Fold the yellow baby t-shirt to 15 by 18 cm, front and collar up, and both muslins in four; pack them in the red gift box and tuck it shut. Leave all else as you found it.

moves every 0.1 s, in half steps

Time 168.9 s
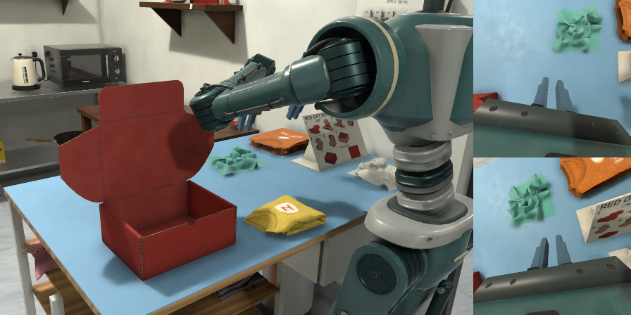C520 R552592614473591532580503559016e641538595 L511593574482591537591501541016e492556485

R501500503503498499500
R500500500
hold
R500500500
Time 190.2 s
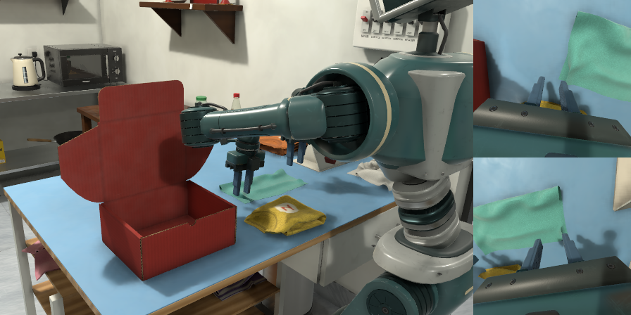C520 R554626591498600498577503564040e629564593 L511634546492600498577507564030e485564480

R463484483502500497500 L517460482504500501500
R465490484 L517462482504500501500
R467494485501500498500 L518466483504500498500
R471498486 L519470482505500496500
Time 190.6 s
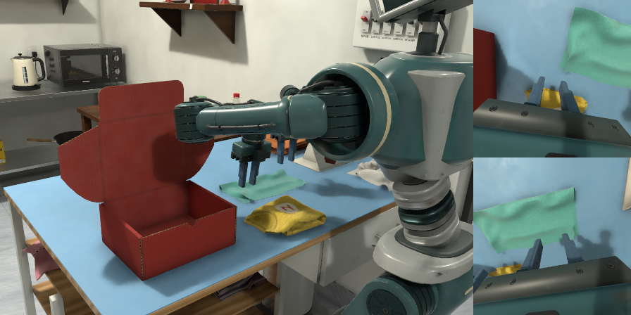C520 R546623588500600500577500564040e620563591 L515625542493600501577505564030e482561476

R471500486 L520474480507502497500
R473500487 L520476480508502498500
R473500487 L523476479509500497500
R474502488 L524476478508500496500
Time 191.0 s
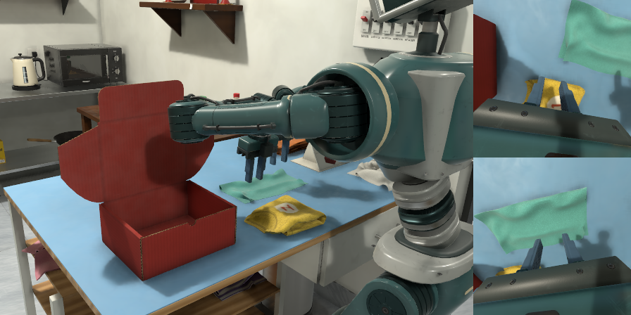C520 R540623585500600500577500564040e614563589 L520619538495600508577499564030e480560471

R474502488 L524478475508500496500
R474504488 L525478473508500496500
R477504487 L527480474507500497500
R482504491 L520486480506500499500
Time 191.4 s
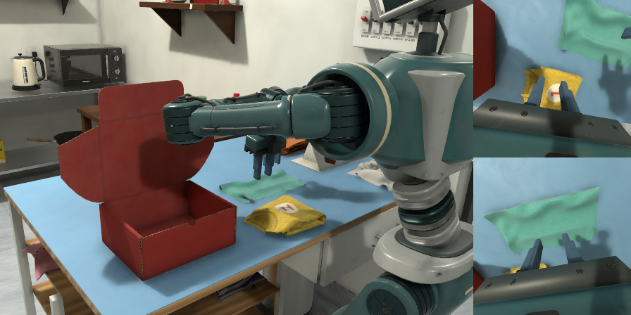C520 R535624583500600500577500564040e608563587 L525615533497599513577493564030e478559467

R489504495 L514490486504500498500
R493502496 L508496491
hold
hold
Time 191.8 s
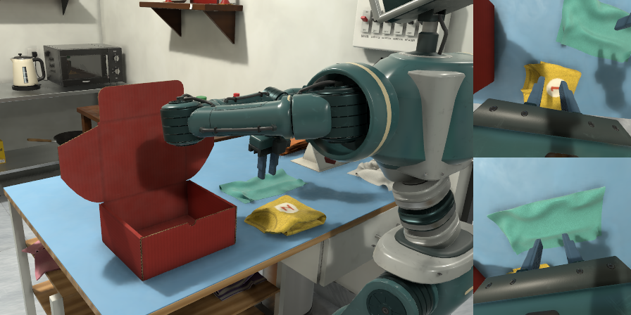C520 R532624581500600500577500564040e607564586 L527613530498599516577491563030e478559465

hold
R499508502
R499518502
R499530502
